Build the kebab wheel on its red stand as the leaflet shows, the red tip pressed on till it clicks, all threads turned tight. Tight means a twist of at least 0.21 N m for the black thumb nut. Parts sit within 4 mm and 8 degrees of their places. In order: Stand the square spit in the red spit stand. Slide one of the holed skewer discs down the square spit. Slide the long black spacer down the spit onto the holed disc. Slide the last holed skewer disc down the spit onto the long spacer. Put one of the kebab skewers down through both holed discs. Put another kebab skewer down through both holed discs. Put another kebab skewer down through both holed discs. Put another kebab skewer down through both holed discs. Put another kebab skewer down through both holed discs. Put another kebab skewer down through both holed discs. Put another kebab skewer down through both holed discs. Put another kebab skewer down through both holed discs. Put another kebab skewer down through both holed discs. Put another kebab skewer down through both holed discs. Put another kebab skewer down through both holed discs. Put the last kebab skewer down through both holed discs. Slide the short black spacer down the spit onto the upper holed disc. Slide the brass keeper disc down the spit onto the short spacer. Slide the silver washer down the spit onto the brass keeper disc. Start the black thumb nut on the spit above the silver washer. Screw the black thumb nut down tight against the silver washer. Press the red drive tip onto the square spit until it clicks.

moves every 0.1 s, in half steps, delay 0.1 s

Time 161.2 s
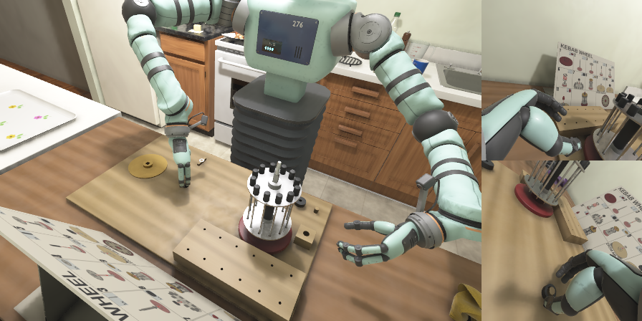C538 R470625384500600500519500402034t513516604i518562605m503563605e432539457 L559603323423544546550499586040t513487605i518434605m503434605e629578392

hold
hold
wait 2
L498494503
hold
L498496503
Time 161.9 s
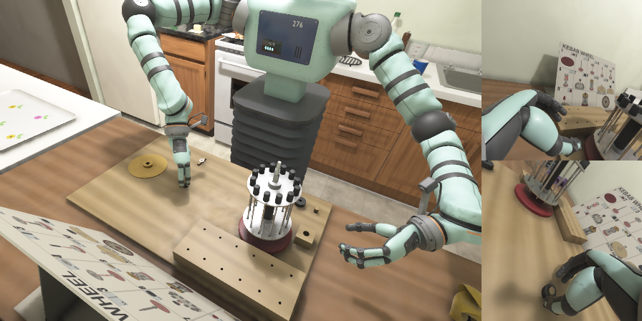C538 R470625384500600500519500402034t513516604i518562605m503563605e432539457 L559603323422543546550499586040t513487605i518434605m503434605e629578392

hold
hold
R499510504t500502500i500498500m500497500
R499522504500498500500t500505500i500496500m500495500
R499520504m500495500
R500514503t500504500i500496500m500495500
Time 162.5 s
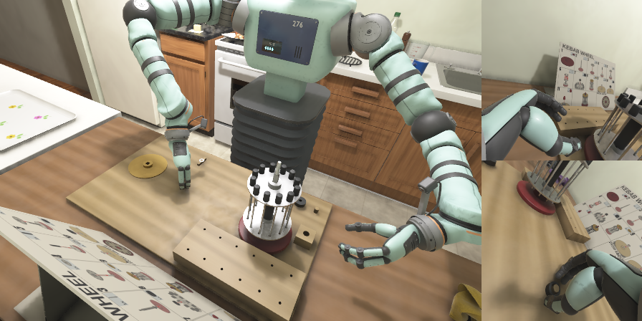C538 R470629384500600500520500402028t513519604i518560605m503559605e432541457 L559603323422543546550499586040t513487605i518434605m503434605e629578392

Rt500504500i500496500m500495500
Rt500504500i500496500m500495500
Rt500505500i500496500m500495500
Rt500505500i500496500m500495500
Rt500506500i500496501m500499500
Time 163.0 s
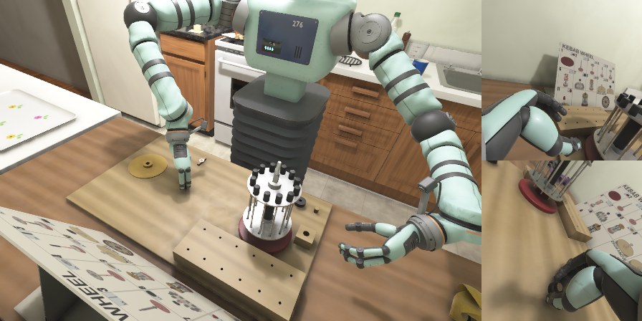C538 R470630384500600500520500402019t513522605i518554605m503553606e433542457 L559603323422543546550499586040t513487605i518434605m503434605e629578392

Rt500502499i500496500m500500499
Ri500494500
R500498503t500508498i500497499m500496499
R499482504
R500460503
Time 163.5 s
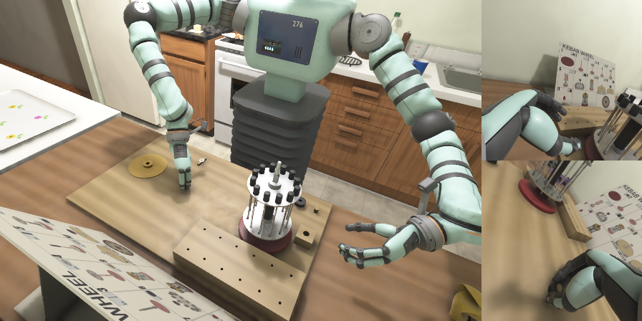C538 R471630384500600500520500402016t513523605i518551606m503552605e433542457 L559603323422543546550499586040t513487605i518434605m503434605e629578392

R510430497
R520410490500502500500i499497499e516422485
R540410477e532428471
R561418466502502501500e542444464
R571428459502504501500e550458457
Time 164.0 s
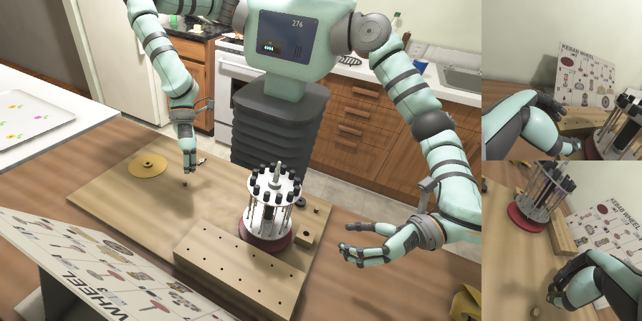C538 R477610380500600500519500402016t513524605i518551606m503552606e435527454 L559603323422543546550499586040t513487605i518434605m503434605e629578392

R573430453e556464459
R575436454498502499500e560468460
R575436457498504499500e564472461
R575434457
R575436457500504500500
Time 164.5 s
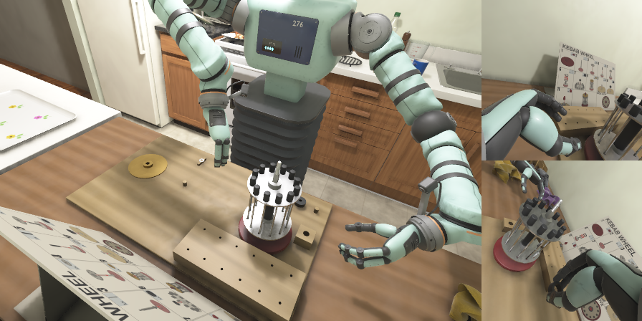C538 R497592366500600500515500401016t513524605i518551606m503552606e451517443 L559603323422543546550499586040t513487605i518434605m503434605e629578392

R575434454
R575436454498502499500
R574436455497504500500
R571440459497504500500
R557464468
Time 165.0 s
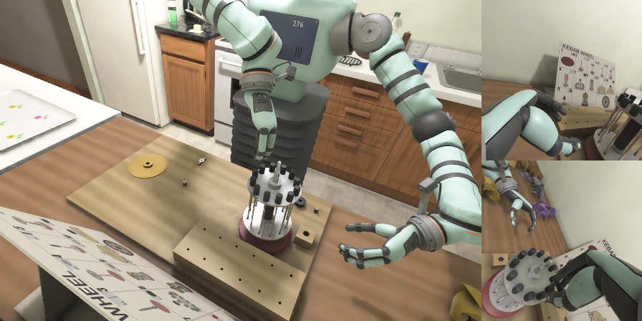C538 R518575352499600501512501401016t513524605i518551606m503552606e471512435 L559603323422543546550499586040t513487605i518434605m503434605e629578392

R538492479498502499500
R518504489
R503506500
hold
hold
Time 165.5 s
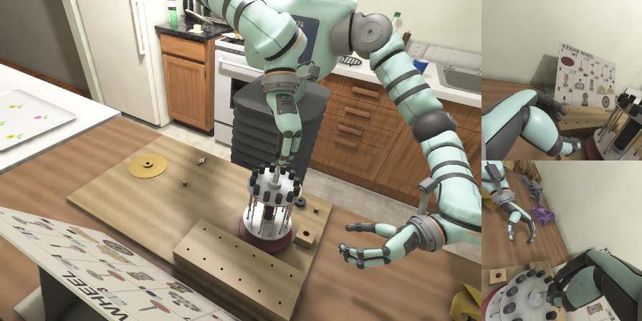C538 R525574348500600500511500401016t513524605i518551606m503552606e482515432 L559603323422543546550499586040t513487605i518434605m503434605e629578392

hold
hold
hold
hold
hold
R496496505
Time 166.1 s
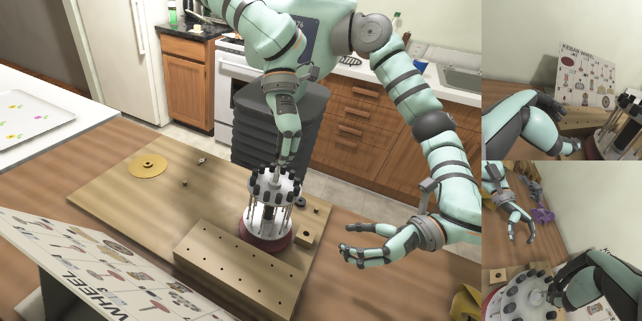C538 R525574348500600500511500401016t513524605i518551606m503552606e481515432 L559603323422543546550499586040t513487605i518434605m503434605e629578392

hold
hold
hold
R502500504495500504500
R503504502491500506500
R502508504
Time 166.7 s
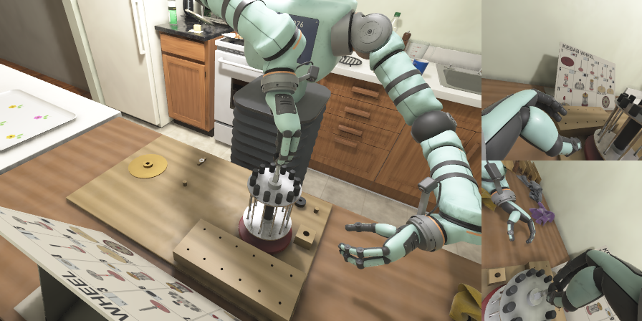C538 R525574348499600499511499401016t513524605i518551606m503552606e481514432 L559603323422543546550499586040t513487605i518434605m503434605e629578392

R499510504
R498506503
hold
R499498504
hold
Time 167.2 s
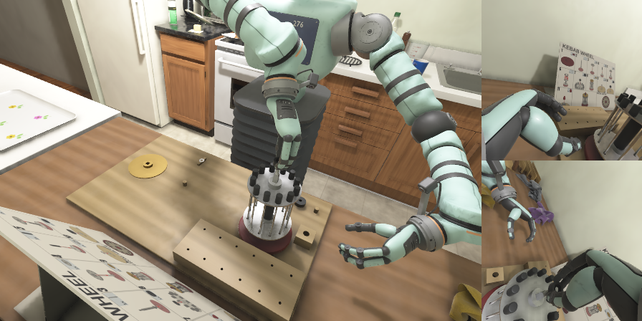C538 R525577347497600496511496401016t513524605i518551606m503552606e482515432 L559603323422543546550499586040t513487605i518434605m503434605e629578392

R499500504
R500522503
R500544503502500501500
R498546503
R499538504
R499520504
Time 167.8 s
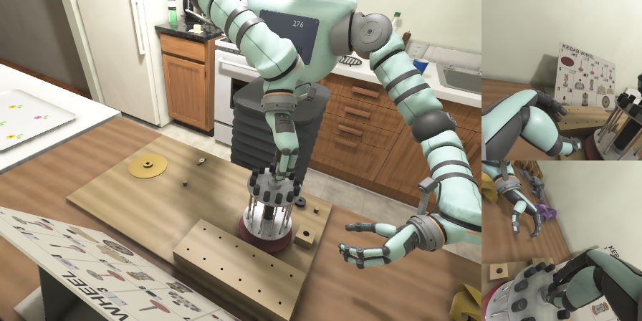C538 R526585347497600497511498401016t513524605i518551606m503552606e483520430 L559603323422543546550499586040t513487605i518434605m503434605e629578392

hold
R499498504
hold
Rt500505499i500498499
Rt500502500i500499500m500499500
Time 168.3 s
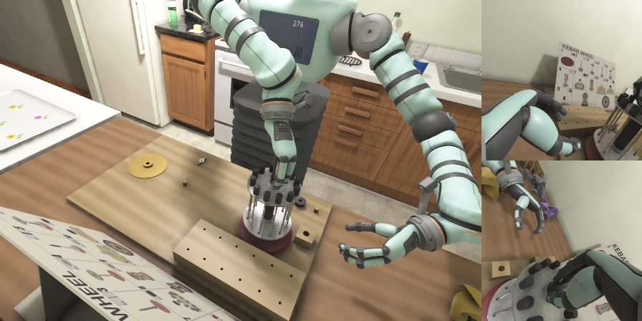C538 R526588347497600497511497401016t513524605i518552605m503552606e483521430 L559603323422543546550499586040t513487605i518434605m503434605e629578392

R499500504t500499500i500501500m500501500
Rt500499500i500501500m500502500
Rt500498500i500502500m500503500
Rt500498500i500503500m500503500
R498496503t500495500i500507500m500507500
R499482504t500495500i500508500m500510500
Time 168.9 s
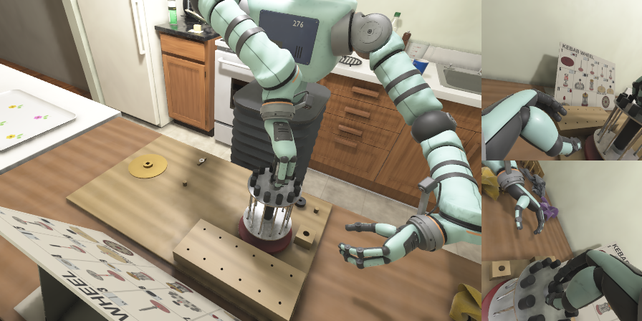C538 R526588347497600497511497401022t512521605i518554606m503555605e483521430 L559603323422543546550499586040t513487605i518434605m503434605e629578392

R499466504
R499462504m500503500
R499466504m500499500
R499480504
hold
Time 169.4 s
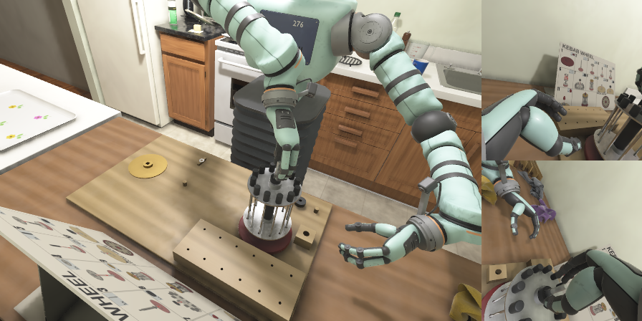C538 R526581347497600497511497401033t512517605i518562606m503563606e483518431 L559603323422543546550499586040t513487605i518434605m503434605e629578392

hold
hold
Ri500501500m500499499
Rt500494500i499508501m501492495
R499496504t500484501i497518501m501482483
Rt501477499i496523499m501477468
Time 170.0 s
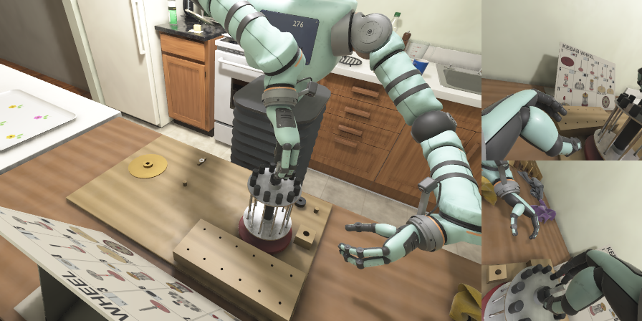C538 R526581347497600497511497401036t512514605i517567606m504557602e483517431 L559603323422543546550499586040t513487605i518434605m503434605e629578392

Rt500479498i496518497m501484464
Rm501493478
Rt500494498m501500490
Rm500500496
Ri500501500m500500497
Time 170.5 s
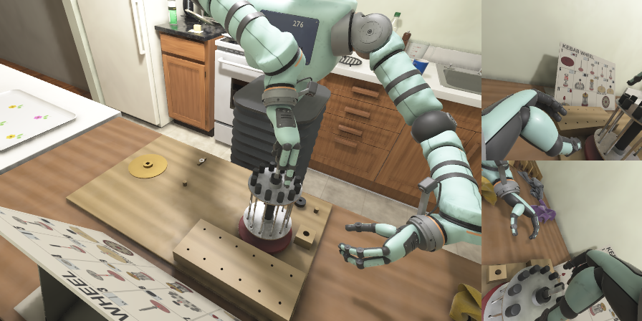C538 R526581347497600497511497401060t512490603i513588604m505537565e483517431 L559603323422543546550499586040t513487605i518434605m503434605e629578392

hold
R499492504t500508500i500495501
R499486504t500513496i500490497
R486482512500502500500t500516489i500488492
R462486527501504498500t500513488i500490489
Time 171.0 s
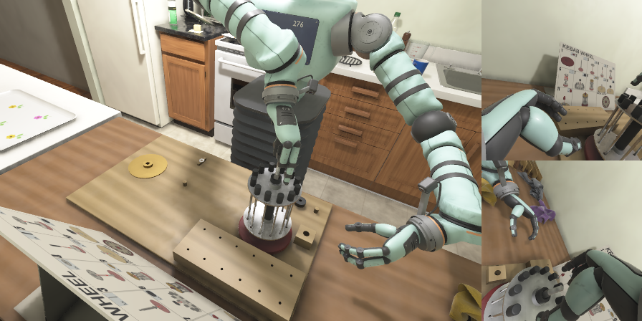C538 R526579348497600497511497401046t513500602i513579605m505537562e483517431 L559603323422543546550499586040t513487605i518434605m503434605e629578392

R438500539500506497500t500511491i500491488
R424522548501508496500t500504496i500492493
R419536551501510496500t500503499i500497497
R417540550501510496500i500498499
R419540551501508496500t500503499i500498499m500500499
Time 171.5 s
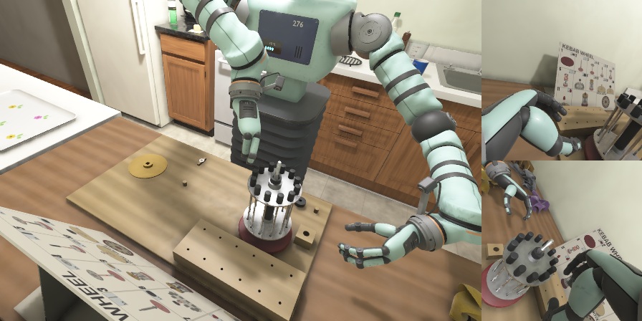C538 R508584359500600497504497400027t513512591i513567592m505537562e466511437 L559603323422543546550499586040t513487605i518434605m503434605e629578392

R417542553502508494500t500501500i500498500m500499500
R417540553502510494500t500502500i500498500m500500499
R417540553502510497500t500499500i500500501m500500501
R419540551502510497500
R419540551501510496500
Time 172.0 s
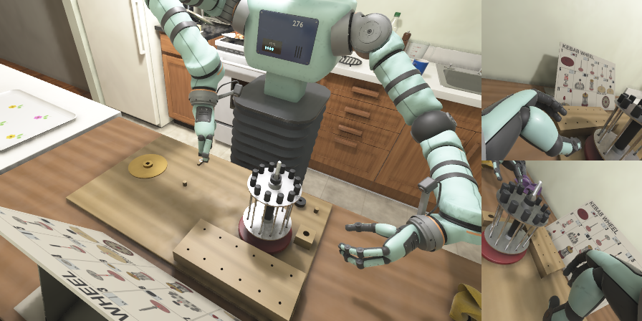C538 R486596373504600497495498400024t513514591i513565592m505537562e447514447 L559603323422543546550499586040t513487605i518434605m503434605e629578392

R419540551501508496500
R419542551501508496500
R419542551501510496500
R419540551501510496500
R419540551501508496500
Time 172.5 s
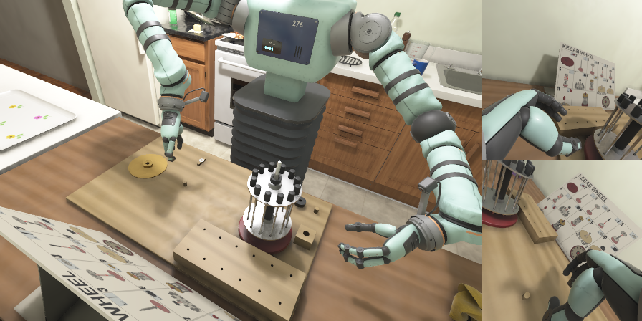C538 R464608386509600497486498401025t513513591i513565592m505537563e431522461 L559603323422543546550499586040t513487605i518434605m503434605e629578392

R419540551501510496500
R420540550501510496500
R420540550501508496500
R433540542500508497500
R460542527
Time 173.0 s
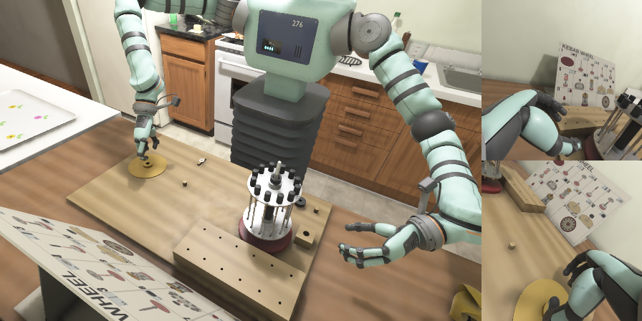C538 R442620400513599497478500402025t513513591i513565592m505537563e421529477 L559603323422543546550499586040t513487605i518434605m503434605e629578392

R480536513500502500500
R494526505
R500514503
L500496503
hold
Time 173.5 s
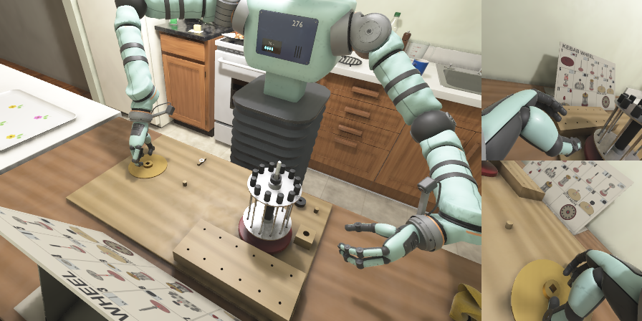C538 R438628403513599497476500403025t513513591i513565592m505537563e420536480 L559603323422543546550499586040t513487605i518434605m503434605e629578392

hold
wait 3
R501498498
hold
hold
R500496503
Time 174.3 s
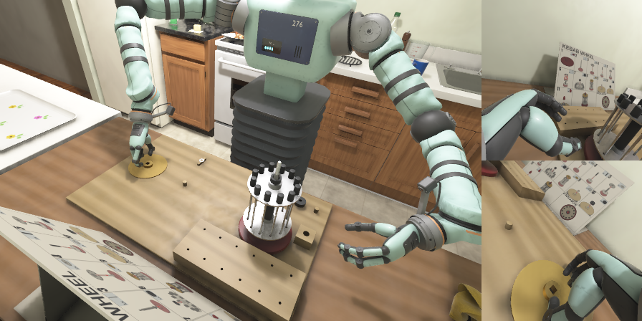C538 R438628402513599497476500403025t513513591i513565592m505537563e420536480 L559603323422543546550499586040t513487605i518434605m503434605e629578392

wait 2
Lt500503500i499497501m500504498
Lt500510501i498489501m501517489
Lt500518500i496482500m501524476
Lt500520499i496482498m502523465
Li497488497m501512470
Lt500507498m500503484
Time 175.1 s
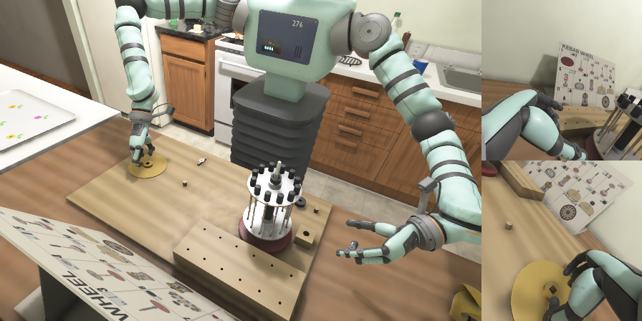C538 R438628402513599497476500403025t513513591i513565592m505537563e420536480 L559603323422543546550499586053t513503605i515416606m504459581e629578392

Lt500503499m501501493
Lm500501497
hold
Lm500500499
hold
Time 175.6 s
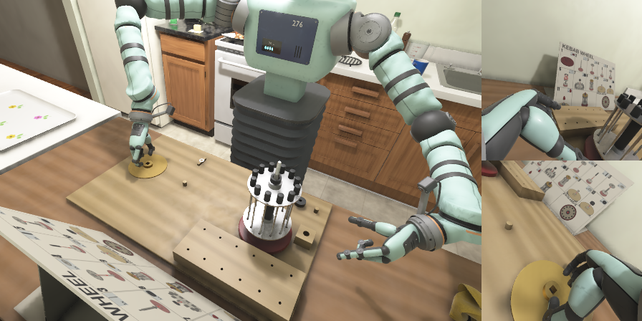C538 R438628402513599497476500403025t513513591i513565592m505537563e420536480 L559603323422543546550499586060t513511603i513414605m505463563e629578392

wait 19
R502512504t501505500i501495500 L493498530498500493500t500491500i500506500
R504526505501500498500 L485498559494500488500t500487497i500512493
R504524505t501504500i501495500 L479498584489500484500t500485490i500512490
R500516503i500495500 L474500601487502480500t500487487i500510487
R499508504t500501500i500495500 L471500608487502478500t500490490i500509492
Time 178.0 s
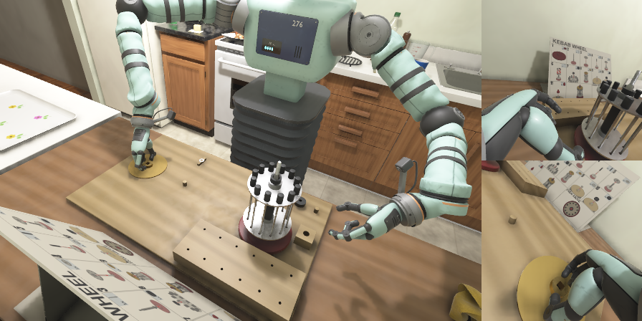C538 R439633402514599497476501403018t514518591i514560592m505537563e420540479 L556604337427554542550499587037t513495598i513427597m505463563e638578398

Rt500502500i500495500 L468500609487502478500t501490495i501510496
Rt500503500i500499500 L467502608487504478500t501490498i501510499
Rt501504500 L465504606487504478500t500495499i500505499
Rt500501499i500497499m500500499 L456504605487504478500i500504500e502492497
Rt500503499i501495498m500500497 L447504600488504476500e480538497
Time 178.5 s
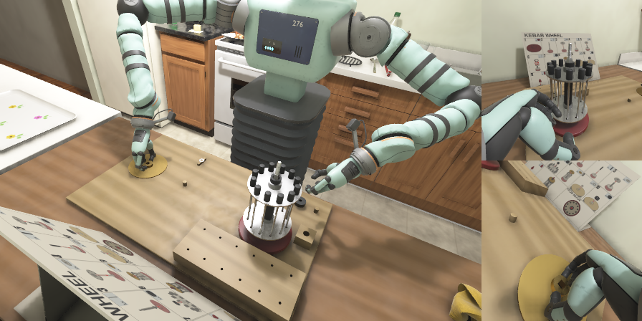C538 R439633403514599497476500403015t514520591i514557592m505537563e420541479 L548606366442573535551500586018t514482590i514440591m505463563e651565403

Rt500504499i501493498 L439506591486502475500t500499500
R499498502i501494498m500500497 L430506583484502475500t501497500i500501500
R499490502t500504499m500500497 L422510577485502476500t501500500i500502499
R502474501i501494498e497490508 L415510569485502476500t501498499i501504498m500500498
R506444499 L410512560485502474500t500501500i500501500m500500499
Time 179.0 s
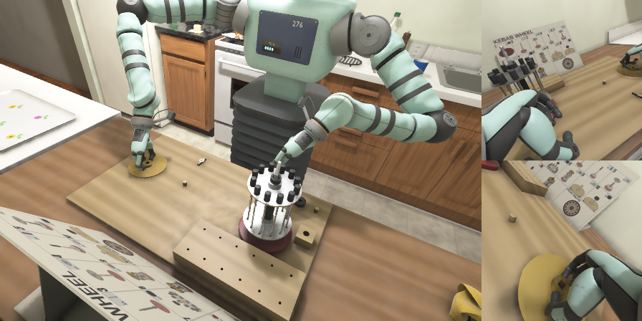C538 R439632402514599497476501403014t514520591i514556591m505537558e420540479 L530609389460588525553500585015t514481590i514443591m505463562e637581400

R508418496m500500497 L405514553486502475500t500497500i500502500
R521406488 L402514544485502476500t500499501i500498501m500500501
R537406480 L401514538484502478500
R554414471m500500498 L400516537486502479500
R566424462 L399516534487502478500
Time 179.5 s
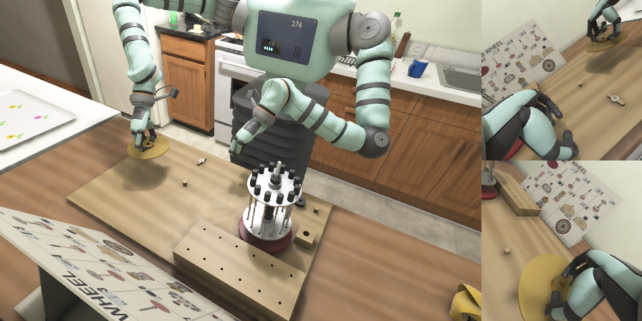C538 R444610399514599497476500403014t514521591i514557592m505537555e420526480 L503614402481598512554500584014t514479591i515443591m505463562e597594396

R575438457 L400516533487502478500
R582450451m500501499 L406518532487502480500e380480530
R583458450 L432528524491500486500e417478520
R586460449 L460534513496500492500
R589460449 L486530505498500499500
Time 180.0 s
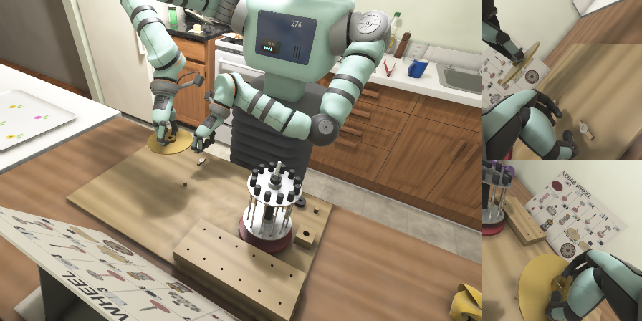C538 R465596385514599497476501403014t514521591i514557592m505538553e428518467 L480621410500600501555499583014t514479591i515442591m505463562e564592404

R589458449e557482438 L502520501
R589458449e562480441 L506510499500500500500
R587460451
R585460451498498499500
R583460450
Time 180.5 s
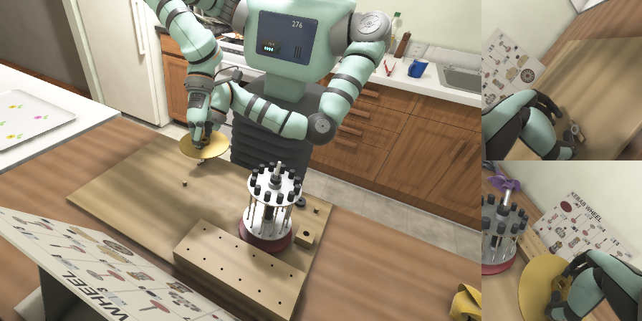C538 R488586371514599498476501403014t514521591i514557592m505538553e444513450 L479625410500600500556500583014t514479591i515442591m505463562e562592405

R582460451
R581462453
R566468462
R545476477
R523486490
